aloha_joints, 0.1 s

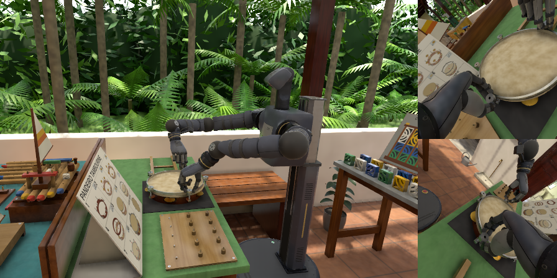R joints 75 27 -71 76 109 -78 -61, 545 -39 70, -1 5 -100, -27 96 5, 18, tips 15 29 125, 24 62 126, 6 62 126, -10 40 66, -21 39 60. L joints 112 62 -122 118 63 -43 50, 533 232 70, 5 -2 -100, -94 33 -5, 18, tips 15 -29 125, 24 -62 126, 6 -62 126, -10 -40 66, -21 -40 60. Torso joints 598. Base. Camera 652 1300 581, -17 -95 -26, -99 17 4
[1.951, 1.082, -2.134, 2.051, 1.095, -0.751, 0.864, 0.19, 0.015, -0.029, 0.125, 0.024, -0.062, 0.126, 0.006, -0.062, 0.126, -0.010, -0.040, 0.066, -0.021, -0.040, 0.060, 1.317, 0.464, -1.246, 1.335, 1.898, -1.353, -1.057, 0.19, 0.015, 0.029, 0.125, 0.024, 0.062, 0.126, 0.006, 0.062, 0.126, -0.010, 0.040, 0.066, -0.021, 0.039, 0.060, 0.598, 0.000, 0.000, 0.000]

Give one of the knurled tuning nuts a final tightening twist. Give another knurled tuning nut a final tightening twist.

[1.951, 1.082, -2.134, 2.051, 1.095, -0.752, 0.865, 0.02, 0.016, -0.044, 0.120, 0.023, -0.055, 0.123, 0.006, -0.054, 0.122, -0.010, -0.040, 0.063, -0.021, -0.040, 0.058, 1.317, 0.466, -1.245, 1.337, 1.898, -1.354, -1.056, 0.02, 0.017, 0.046, 0.119, 0.022, 0.056, 0.123, 0.005, 0.056, 0.122, -0.010, 0.040, 0.063, -0.021, 0.039, 0.058, 0.598, 0.000, 0.000, 0.000]
